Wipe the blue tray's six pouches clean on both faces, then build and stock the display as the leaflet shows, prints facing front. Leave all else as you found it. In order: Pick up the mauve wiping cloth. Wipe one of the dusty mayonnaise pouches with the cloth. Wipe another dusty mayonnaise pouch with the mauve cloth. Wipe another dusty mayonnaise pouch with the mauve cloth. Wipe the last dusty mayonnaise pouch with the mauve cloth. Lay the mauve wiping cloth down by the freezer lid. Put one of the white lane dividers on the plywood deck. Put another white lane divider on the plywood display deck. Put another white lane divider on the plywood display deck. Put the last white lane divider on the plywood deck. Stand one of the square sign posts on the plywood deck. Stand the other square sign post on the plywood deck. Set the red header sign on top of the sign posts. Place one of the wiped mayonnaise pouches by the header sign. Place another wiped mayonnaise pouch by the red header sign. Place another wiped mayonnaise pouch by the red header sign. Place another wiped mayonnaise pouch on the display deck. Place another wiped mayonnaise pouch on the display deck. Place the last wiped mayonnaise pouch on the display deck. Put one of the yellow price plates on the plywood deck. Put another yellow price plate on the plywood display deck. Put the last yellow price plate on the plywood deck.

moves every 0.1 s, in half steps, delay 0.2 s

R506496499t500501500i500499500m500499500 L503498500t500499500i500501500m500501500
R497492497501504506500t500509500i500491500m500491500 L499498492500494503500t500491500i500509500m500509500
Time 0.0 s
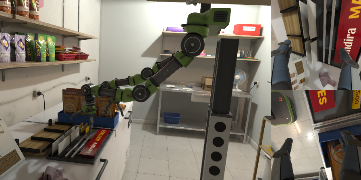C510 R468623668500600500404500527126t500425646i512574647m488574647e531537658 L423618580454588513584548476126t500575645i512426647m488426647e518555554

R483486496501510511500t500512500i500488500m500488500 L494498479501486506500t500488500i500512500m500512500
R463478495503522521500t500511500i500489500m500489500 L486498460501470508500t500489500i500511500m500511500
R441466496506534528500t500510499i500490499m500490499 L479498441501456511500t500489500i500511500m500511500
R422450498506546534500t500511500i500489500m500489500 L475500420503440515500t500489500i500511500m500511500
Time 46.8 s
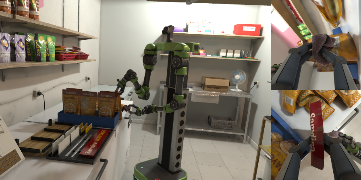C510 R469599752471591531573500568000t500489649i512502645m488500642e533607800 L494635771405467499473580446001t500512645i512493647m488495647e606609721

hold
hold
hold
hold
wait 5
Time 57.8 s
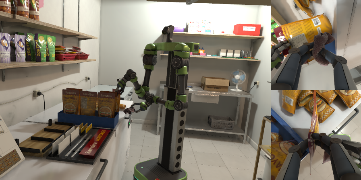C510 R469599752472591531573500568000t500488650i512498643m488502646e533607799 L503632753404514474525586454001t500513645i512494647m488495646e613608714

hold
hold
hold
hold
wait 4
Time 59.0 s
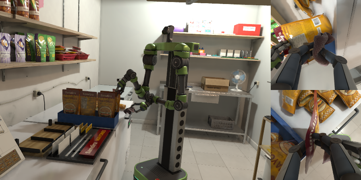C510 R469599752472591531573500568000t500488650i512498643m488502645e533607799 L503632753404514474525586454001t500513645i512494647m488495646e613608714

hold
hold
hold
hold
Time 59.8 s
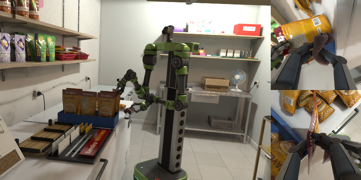C510 R469599752472591531573500568000t500488650i512498642m488503646e533607799 L503632753404514474525586454001t500513645i512494647m488495646e613608714

hold
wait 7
R504476501
R504460501
R503448500
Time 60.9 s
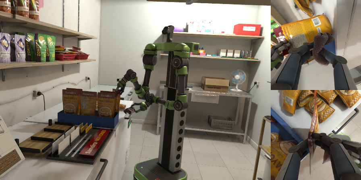C510 R469599752472591531573500568000t500488650i512498642m488503646e533607799 L503632753404514474525586454001t500513645i512494647m488495646e613608714

R503448500
R503460500
hold
hold
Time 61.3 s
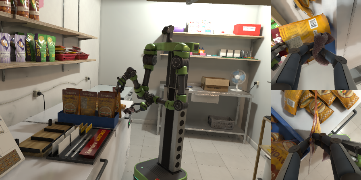C510 R468592752472591531573500568000t500488650i512499643m488503646e530605794 L503632753404514474525586454001t500513645i512494647m488495646e613608714

hold
R504492501
hold
hold
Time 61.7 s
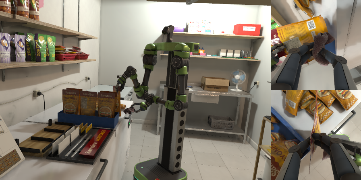C510 R468591752472591531573500568000t500488650i512498642m488502645e529605794 L503632753404514474525586454001t500513645i512494647m488495646e613608714

hold
hold
hold
hold
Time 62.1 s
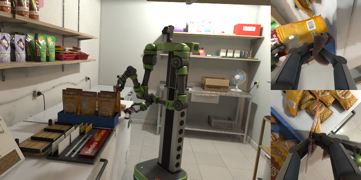C510 R469591752472591531573500568000t500489649i512499643m488503646e529605794 L503632753404514474525586454001t500513645i512494647m488495646e613608714

hold
hold
hold
hold
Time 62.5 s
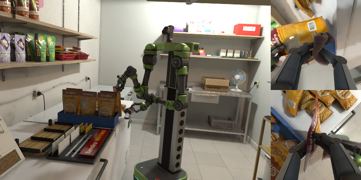C510 R469591752472591531573500568000t500490649i512500644m488504646e529605794 L503632753404514474525586454001t500513645i512494647m488495646e613608714

hold
hold
hold
hold
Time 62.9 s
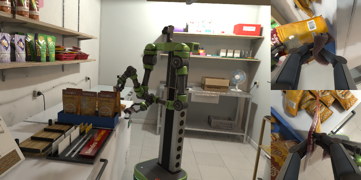C510 R469591752472591531573500568000t500490649i512501645m488504647e529605794 L503632753404514474525586454001t500513645i512494647m488495646e613608714

hold
Ri500491496
hold
hold
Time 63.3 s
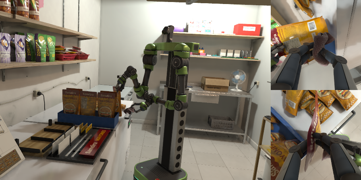C510 R469591752472591531573500568000t500490649i512501645m488505647e529605794 L503632753404514474525586454001t500513645i512494647m488495646e613608714

hold
R500492500499498502500
R497492500499494502500
R492492504500488500500
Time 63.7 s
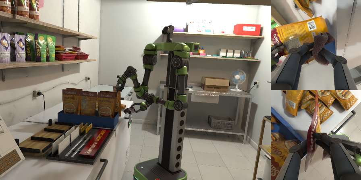C510 R469591752472591531573500568000t500491649i512501645m488505647e529605794 L503632753404514474525586454001t500513645i512494647m488495646e613608714

R486494507500482500500
R480494509500476500500
R474496512500470500500
R466494516499464502500
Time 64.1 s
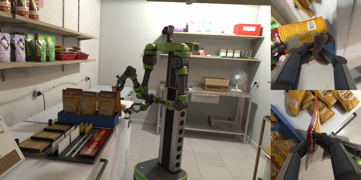C510 R466591753469591529568500573000t500491649i512501645m488506647e529605796 L503632753404514474525586454001t500513645i512494647m488495646e613608714

R459494518499458502500
R452494520499452502500
R448496522499450502500
R444498527500448500500
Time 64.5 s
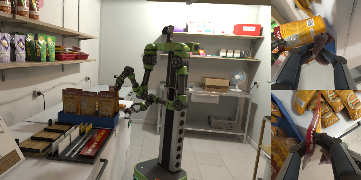C510 R460592755464591522551500586000t500492648i512502645m488506647e528606799 L503632753404514474525586454001t500513645i512494647m488495646e613608714

R443498528500448500500t500524487
R441496531499448502500
R439496533499448502500
R439496533499450502500
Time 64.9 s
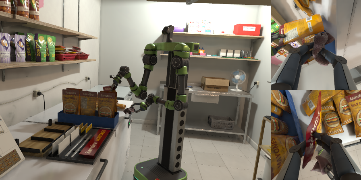C510 R450593759460591510523499597000t500492648i512502645m488506648e524606803 L503632753404514474525586454001t500513645i512494647m488495646e613608714

R442496533500452500500
R446494531500456500500
R454494527499462502500
R464494522499470502500
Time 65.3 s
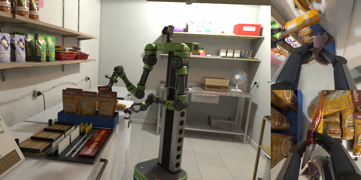C510 R439593764458591498495500600000t500492648i512502645m488506648e517604805 L503632753404514474525586454001t500513645i512494647m488495646e613608714

R473494517500476500500
R481492513500484500500
R490494510500490500500
R496502505
